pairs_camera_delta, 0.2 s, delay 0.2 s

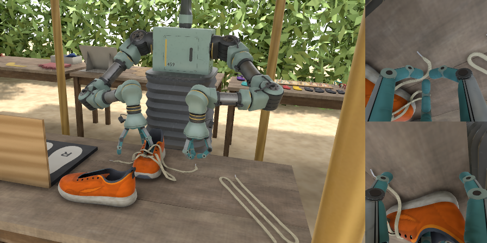R -184 109 1245, 9 97 22, 92 -16 35, 142, tips 0 -82 146, 71 41 146, -71 41 147. L 47 138 1142, -4 95 32, 98 11 -19, 14, tips 0 15 133, 13 -7 133, -13 -8 132. Base. Camera 535, 5 -95 -32

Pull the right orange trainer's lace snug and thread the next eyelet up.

R: position x=+0 y=+1 z=+0 rotation rx=+0.2 ry=+0.1 rz=+0.3 thumb thumb_x=+0 thumb_y=+0 thumb_z=+0 index index_x=+1 index_y=+0 index_z=+0 middle middle_x=+0 middle_y=-3 middle_z=+0 | L: position x=+3 y=+36 z=+10 rotation rx=+0.4 ry=-7.5 rz=-2.5 thumb thumb_x=+0 thumb_y=+0 thumb_z=+0 index index_x=+0 index_y=+0 index_z=+0 middle middle_x=+0 middle_y=+0 middle_z=+0 | base forward=+0 left=+0 turn_left=+0.0
